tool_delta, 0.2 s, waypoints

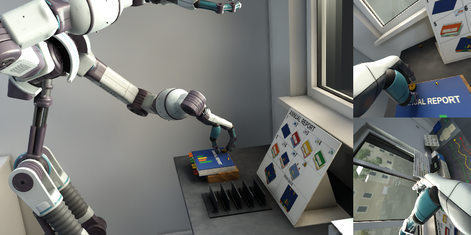R 127 3 1205, 93 1 38, 34 41 -85, 119, tips 21 -14 152, 30 130 154, 6 130 155. L 139 659 1685, 0 100 -2, -90 0 -43, 36, tips 21 -29 153, 34 -85 155, 9 -85 154. Base. Camera 740, -3 28 96, 100 10 0

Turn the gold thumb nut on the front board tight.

R500499500500500500500t500500500 L501503502501498469493t500496500i500505500m500504500 B500500500
